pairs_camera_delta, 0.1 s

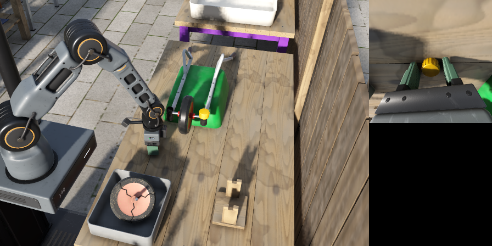R -112 83 1396, -1 73 68, 4 -68 73, 52. Camera 1026, 1 -74 -68

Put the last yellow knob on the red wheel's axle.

position x=-1 y=+0 z=+0 rotation rx=+0.0 ry=+0.1 rz=-0.1 grip=-28
